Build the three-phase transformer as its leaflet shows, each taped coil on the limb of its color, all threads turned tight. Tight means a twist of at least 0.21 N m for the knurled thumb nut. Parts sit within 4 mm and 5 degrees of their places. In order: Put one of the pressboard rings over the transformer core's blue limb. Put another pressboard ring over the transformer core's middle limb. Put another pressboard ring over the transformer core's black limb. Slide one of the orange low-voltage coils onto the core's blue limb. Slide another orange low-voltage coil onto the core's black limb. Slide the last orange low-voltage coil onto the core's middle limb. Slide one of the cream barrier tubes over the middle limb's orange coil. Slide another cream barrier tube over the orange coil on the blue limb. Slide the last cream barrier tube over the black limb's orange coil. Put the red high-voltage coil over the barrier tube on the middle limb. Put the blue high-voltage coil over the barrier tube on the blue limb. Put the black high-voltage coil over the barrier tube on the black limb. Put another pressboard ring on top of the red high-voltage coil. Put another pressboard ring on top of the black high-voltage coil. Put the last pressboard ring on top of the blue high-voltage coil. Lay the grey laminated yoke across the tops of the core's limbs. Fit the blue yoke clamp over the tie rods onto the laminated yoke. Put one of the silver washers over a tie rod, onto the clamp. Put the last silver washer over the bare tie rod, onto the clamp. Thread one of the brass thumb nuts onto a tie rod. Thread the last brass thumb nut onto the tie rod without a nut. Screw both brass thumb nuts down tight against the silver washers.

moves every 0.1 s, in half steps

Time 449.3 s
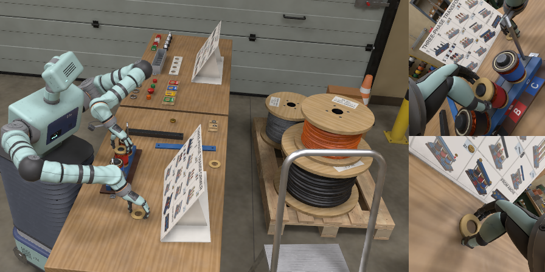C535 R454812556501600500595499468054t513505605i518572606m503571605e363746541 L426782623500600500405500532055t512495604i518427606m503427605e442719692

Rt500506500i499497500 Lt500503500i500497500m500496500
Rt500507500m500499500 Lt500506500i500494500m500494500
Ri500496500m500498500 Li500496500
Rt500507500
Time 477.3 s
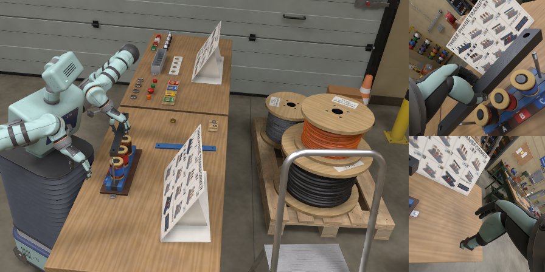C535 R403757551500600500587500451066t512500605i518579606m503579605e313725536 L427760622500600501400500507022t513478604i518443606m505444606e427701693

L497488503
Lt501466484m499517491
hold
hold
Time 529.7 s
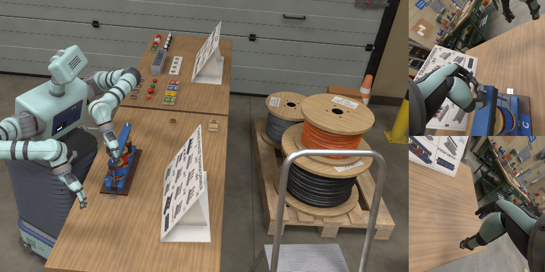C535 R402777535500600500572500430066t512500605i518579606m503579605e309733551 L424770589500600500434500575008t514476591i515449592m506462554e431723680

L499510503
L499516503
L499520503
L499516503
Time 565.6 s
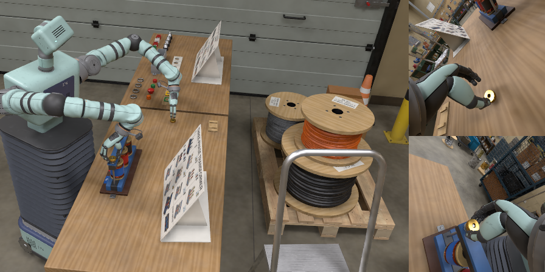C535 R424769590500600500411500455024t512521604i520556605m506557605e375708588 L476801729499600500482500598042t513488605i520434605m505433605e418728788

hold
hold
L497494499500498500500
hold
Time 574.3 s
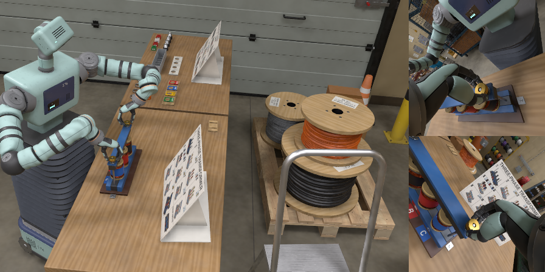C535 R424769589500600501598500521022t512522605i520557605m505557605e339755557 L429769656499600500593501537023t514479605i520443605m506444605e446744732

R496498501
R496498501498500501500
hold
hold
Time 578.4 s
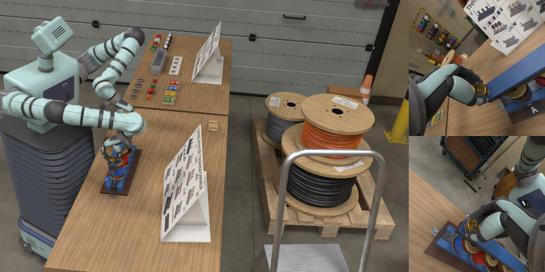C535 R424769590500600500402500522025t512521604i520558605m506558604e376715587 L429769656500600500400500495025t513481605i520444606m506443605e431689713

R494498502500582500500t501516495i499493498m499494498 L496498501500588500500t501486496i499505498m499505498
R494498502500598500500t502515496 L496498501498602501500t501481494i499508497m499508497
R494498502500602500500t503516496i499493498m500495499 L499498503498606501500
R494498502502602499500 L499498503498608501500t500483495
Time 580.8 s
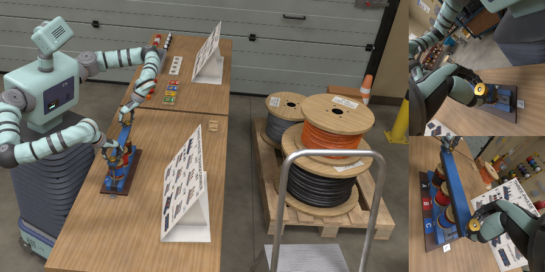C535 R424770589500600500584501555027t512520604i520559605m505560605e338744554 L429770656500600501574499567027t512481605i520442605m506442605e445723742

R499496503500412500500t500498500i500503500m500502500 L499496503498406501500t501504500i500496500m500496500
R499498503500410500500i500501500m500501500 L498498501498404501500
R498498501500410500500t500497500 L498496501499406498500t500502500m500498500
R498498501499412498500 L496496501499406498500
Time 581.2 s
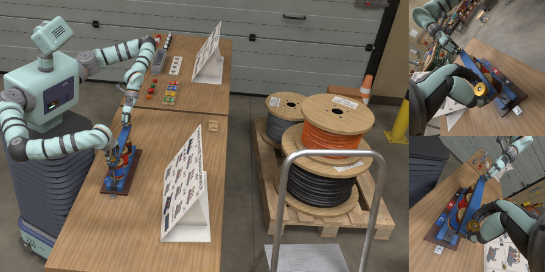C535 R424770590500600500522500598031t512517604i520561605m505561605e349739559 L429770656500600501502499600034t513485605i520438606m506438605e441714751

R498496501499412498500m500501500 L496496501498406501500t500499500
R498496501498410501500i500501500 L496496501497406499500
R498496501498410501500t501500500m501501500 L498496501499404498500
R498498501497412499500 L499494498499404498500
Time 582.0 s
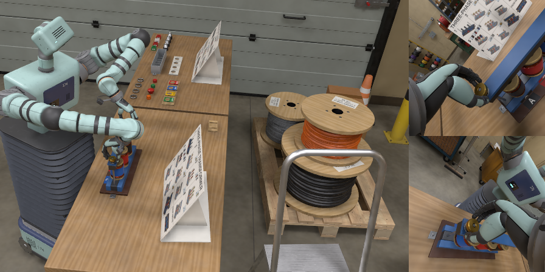C535 R424770590500600501409500541033t513516604i520562605m506562605e374718582 L429770656499600499401499514033t513484605i520438606m506438605e436694723

R496496501496416499500 L496496499503412497500e444438401
R496498499498438501500 L498496501501436497500e440442426
R496498499498474501500 L498494501501470497500
hold
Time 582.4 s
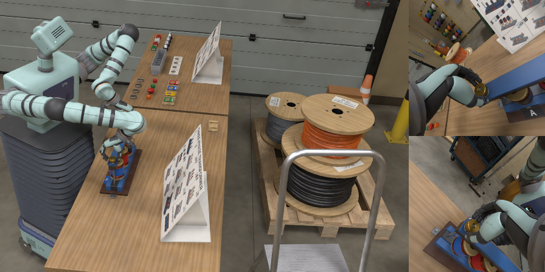C535 R424770590500600501400500506033t513516604i520562605m506562605e377713588 L428769656500600500403500476033t513484605i520438606m506438605e426683709

hold
hold
hold
R494498502t500503500i500498500m500497500 L498496501500502500500t500495500i500504500m499504500
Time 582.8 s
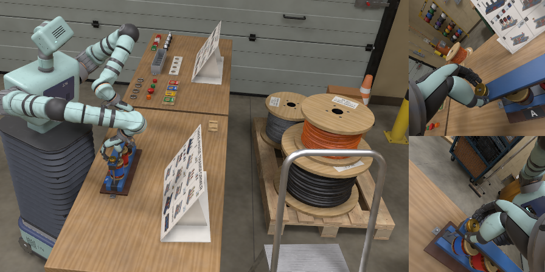C535 R424770590500600500400500506033t513516604i520562605m506562605e377713588 L429769656500600500403500476033t513484605i520438606m506438605e426683708

R494498502500502500500t500509500i500492500m500492500 Lt500494500i500506500m499509500
R496498501500506500500t500502500i500498500m500499500 L498498501500504500500t500494500i500506500m500505500
R497498503500514500500t500506499i499499500m500499500 L499498503500516500500t500499500i500506500m500501500
R497498503500548500500t501512497i499498499m499497498 L499498503500552500500t500496499i499502500m500503499
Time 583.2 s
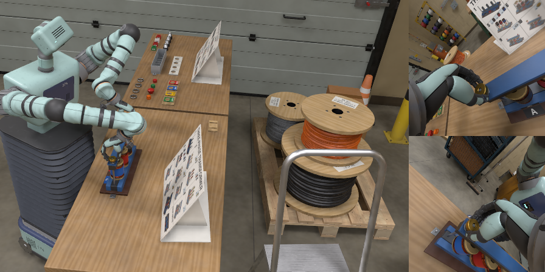C535 R424770590500600500401500517026t513520604i520559605m506558605e377713588 L429769656500600500401500488025t513481605i521444606m505442606e427684710

R496498501500582500500t501516496i499495499m499494498 L498498501500586500500t500489497i499504498m500506498
R494498502500598500500t502514496 L496498501498602501500t500483495i499507497m500508497
R494498502500602500500t503515496i499492499m500494499 L497498503498606501500t500481495i499508498m500508497
R494498502502602499500e445566428 L497498503500608500500t500482495
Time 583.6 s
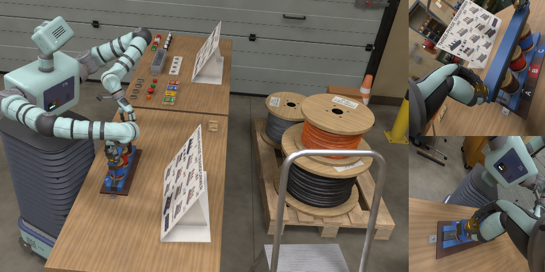C535 R424770590500600499439501579023t512522604i520558605m505556604e370722576 L429769656499600501421499561023t514479605i520444605m506443605e437696731

R494498502502602499500 L499498503500606500500t500483495
R494498502502598499500t503516496 L499498503498602501500m499509497
R494498502502596499500t504516496 L499498503498600501500
R494498502502594499500 L501498502498598501500
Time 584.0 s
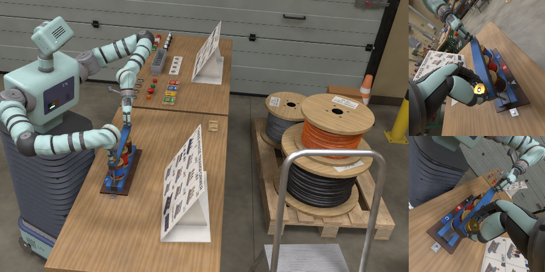C535 R424770590499600499509501600023t510521604i520557605m505556605e356735562 L428769656500600501487499599022t514478604i520444606m505443605e439706749

R496498501502592499500e435550468 L501498502499596503500e514550510
R496498501502596499500 L501498502499598503500
R497498503501600497500 L500498500499604503500
R497498503501600497500 L500498500499606503500t498484495i499509497
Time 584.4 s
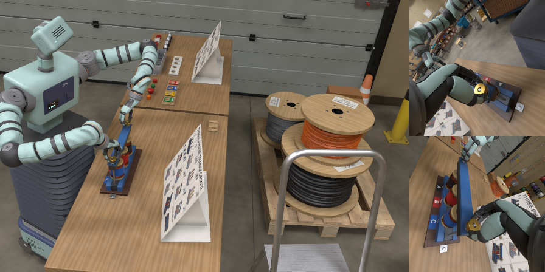C535 R424770589500600499567501574023t510522604i520557606m505557605e342744556 L429769656500600501551499586022t515478604i520443606m505443605e442717747

R497498503502600499500 L500498500499606503500
R497496503502574499500t506515496i499492498m500494498 L500498500498580501500
R497496503501532497500 L498498501500536500500
R498496505499508498500
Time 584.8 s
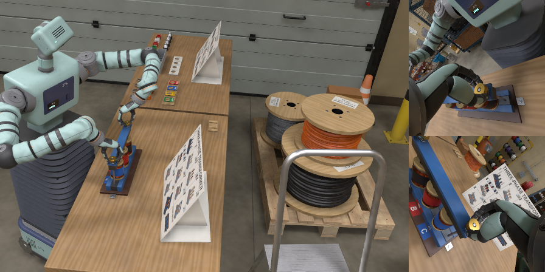C535 R424770589500600500595500531023t512522604i520558606m505557605e336744554 L429770656500600500589500546022t514479604i520444605m505443605e445723737

hold
R499496503 L500496500500500500500
hold
hold
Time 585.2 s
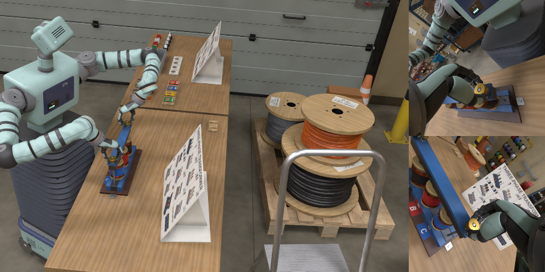C535 R424770589500600500595500530023t513522604i521558606m505557605e336744554 L429769656500600500589500545022t514479604i520444605m505443605e446723737

Lt497484495i499508498
hold
R498498501
hold
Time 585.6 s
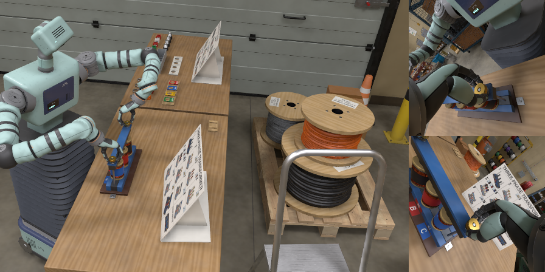C535 R424770589500600500595500530023t513522604i521558606m505557605e336744554 L429769656500600500589500545022t513478604i521444605m505443605e446723737

hold
hold
R499496504500492500500t502510498i499494499m500496499 L497498499500492500500t498489498i499505499m500506498
R498496505500478500500t500502500i500499500m500499500 L499498498500478500500t500498500i500501500m500501500
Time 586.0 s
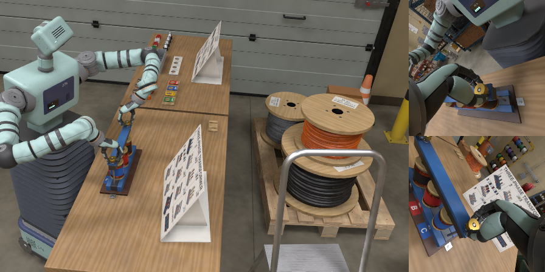C535 R424770589500600500594500535023t513522605i520558606m505557605e337744554 L429770656500600500587500550023t513479605i521444605m505443605e445723737

R498498505500446500500t500499500i500501500m500501500 L500498500500446500500t500500499i500499500m500499500
R498498505501414502500t500499500i500502500m500502500 L498498501500414500500t500501500i500498500m500498500
R497498503500400500500t500498500i500502500m500502500 L499496503499400498500t500501500i500498500m500497500
R498496501499398498500t500498500i500503500m500502500 L499496503499396498500t501502500i500498500m500497500e478448544
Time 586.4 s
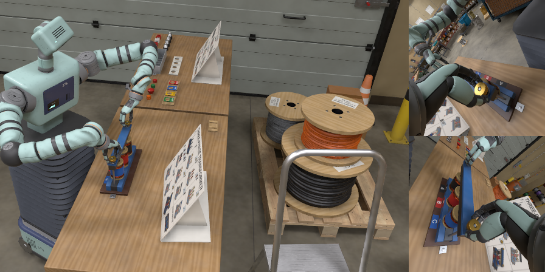C535 R424770590500600500554500584028t513519605i521560606m505560605e342743556 L429770656500600501539499592028t512481605i521441606m505441606e443718748

R498496501500400500500t500497500i500504500m500503500 L496496501498398501500t501503500i500496500m500497500
R498498501500402500500i500503500 L496496501498402501500
R500496500498402501500i500501500m500501500 L496496501500400500500t500501500m500498500
R498496501498400501500 L498496501499398498500i499500500
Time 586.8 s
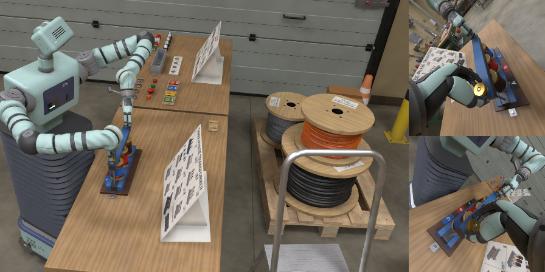C535 R424770590500600501480499598033t513517605i521563606m505562605e357734563 L429770656499600501464498593033t513484605i521438606m505438606e439708749

R499496503498398501500t499500500 L498496501499396496500
R499496503497398499500i499499500m501500500 L497494499499396496500
R496496501497398499500 L497494499499396498500m501500500
R496496499496398499500 L497496499501396497500e470432386
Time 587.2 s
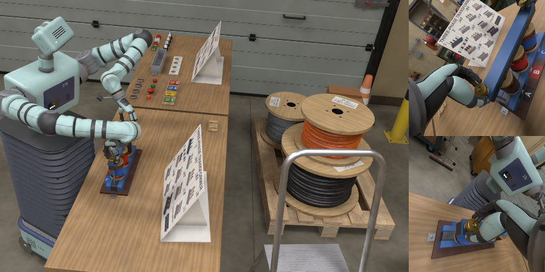C535 R424770590501600502417500555033t513517605i520562606m506562605e372721578 L429770656498600499408499540033t513484604i520438606m505437606e438698731

R496496499496398499500 L498496501503396497500
R496496499496402501500 L498494501503400497500
R496496499496438501500 L498494501503436497500
R496496501498478501500 L498494501501476497500
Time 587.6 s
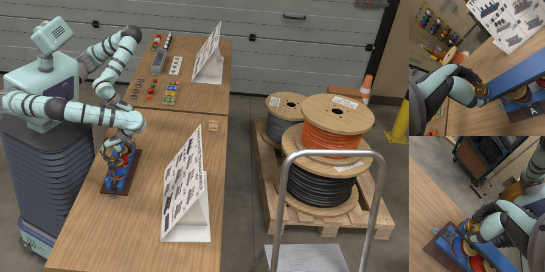C535 R424770590500600501400500502033t513517605i520562606m506562605e377712588 L429769656500600499402500483033t513484604i520438606m506437606e429686711

hold
hold
Rt500503500i500496500m500498500 L499498503502502499500t500498500i500503500m500503500
R496498501497502499500t500506500i500494500m500492500 Lt500492500i500506500m500509500
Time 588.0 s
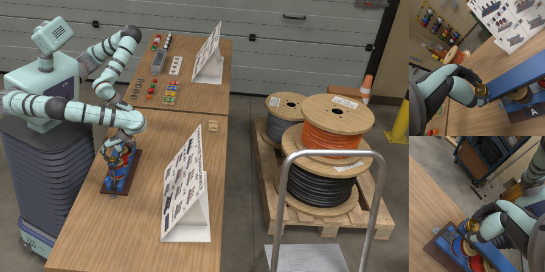C535 R424770590500600500400500501030t513518605i520560606m506561605e377712589 L429769656500600500402500482031t513482604i520440606m506439606e428685710

R496498499497504499500i500494500m500495500 L496498501500506500500t500490500m500506500
R496498501500514500500t500505500i500498500m500495500 L498498501500516500500t499500500i500506500m500506500
R496498501500548500500t501506499i500496499m500498499 L498498501500550500500t500497499i500503499m500503498
R498498501500584500500t502513497i499493498m499496498 L498500501500588500500t500490497i499505498m499506497
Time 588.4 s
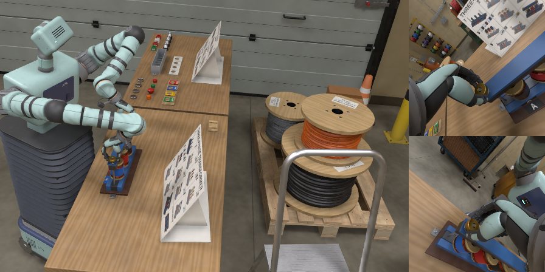C535 R424770590500600500404500528024t512521605i520558606m506557606e377714587 L429770656500600500401500511024t513480605i520443606m506443606e431688715

R497498503502598499500t503518495i499491497m499493497 L498500501498602501500t501484496i499507498m499508497
R494498502502600499500t503516495i499490497 L496498501498606501500t501483495i499508498m500509497
R494500500500600500500t502517495i499489497m500492498e450564431 L496498501498606501500
R494498502500602500500 L498498501498606501500
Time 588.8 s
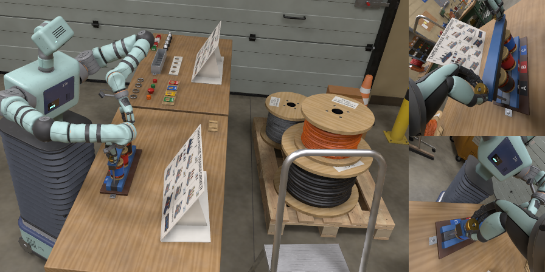C535 R424770590500600499450501587022t512521605i521557605m505556605e368725573 L429770656500600501439499579022t513479604i521444605m505444605e439703739

R494498500502600499500t503518495 L497498503500606500500
R496498499504598499500 L497498503500604500500
R496498501502596499500 L498498501499598503500e508546523
R494498502502594499500 L498498501497596503500
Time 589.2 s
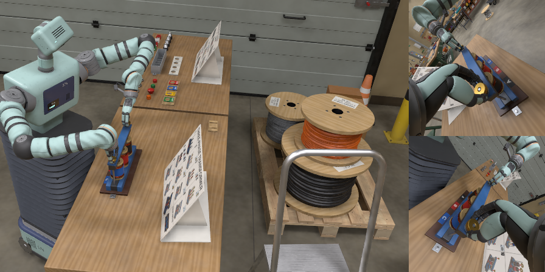C535 R424770590499600499523501597022t511521605i521556605m505556605e353738561 L429770656501600501512499599022t514478604i521443605m506443605e440711751

R496498501502594499500 L498498501499600503500
R496498501502598499500 L498498501501604502500
R494498502499600498500e449526482 L498498501501606502500
R495498504499600498500 L498498501499606503500
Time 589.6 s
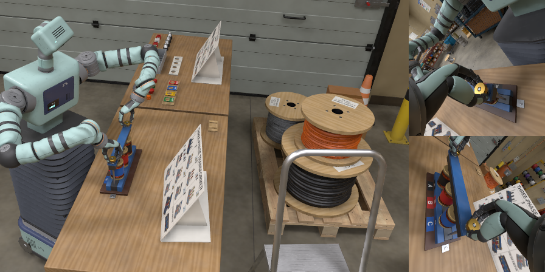C535 R424770589499600499584501555022t511522605i521557605m505557606e339744555 L429770656500600500580500561022t514478604i521443605m506443605e444721743

R497498503501570497500t505517495m500492497 L498496501499576503500
R497498503501528497500
L496496501502506499500
hold
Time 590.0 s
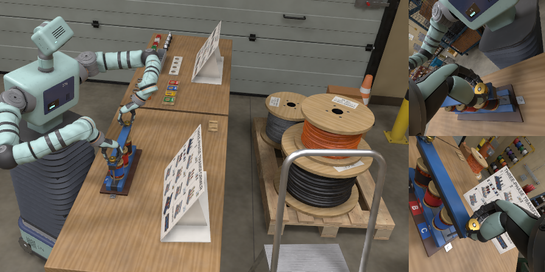C535 R424770589501600500594499534022t512522605i521557605m505556605e336745554 L429770656500600500592500540022t514478604i521443605m506443605e446724735

Rt505516495m500493497 Lt499486497i498508498m499508497
R498498505498494501500t502507498i499496499m500497499 L496496501500494500500t500494499i499503499m500504499
R498498505498486501500t499500500i500501500m500501500 L498498501500486500500t500500499i500499500m500499500
R498498505500462500500t500499500 L499498503500460500500t500500499
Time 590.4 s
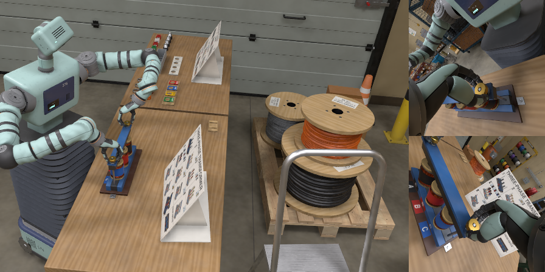C535 R424770589500600500590500543025t512521605i521558606m505558606e337745554 L429770656500600500587500549025t514480604i521442605m505443606e446724736

R497498503500434500500t500499500i500502500m500502500 L499498503500428500500t500501500i500498500m500498500
R499498503498420501500t500498500i500502500m500502500 L499498503500410500500t501501500i500498500m500497500
R499496503500416500500t500496500i500504500m500503500 L497496503500406500500t501503500i500496500m500496500e481460554
R499496503500416500500t500496500m500503500 L499496503497406499500
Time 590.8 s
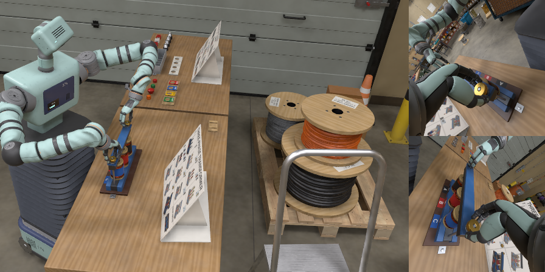C535 R424770590500600500550500587031t512517605i521561606m505561606e343743556 L429770656500600501537499593031t514483604i521439605m505439606e443718748

R498498501500416500500i499502500 L498496501497406499500t499501500m500498500
R498498501500416500500t501499500 L496496501500406500500
R498496501497418499500t501500500 L496496501500406500500
R498498501497416499500 L498496501499404498500i499500500
